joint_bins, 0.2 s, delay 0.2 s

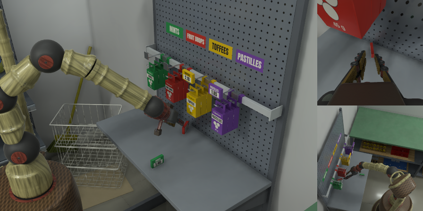R joints -11 -6 51 86 68 38 -106, 620 278 89, 33 65 -68, 90 -44 1, 27. Torso joints 14. Base. Camera 604 -994 924, -4 86 -51, 100 3 -4

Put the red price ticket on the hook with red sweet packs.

127 133 127 124 125 129 130 52 128 128 128 128
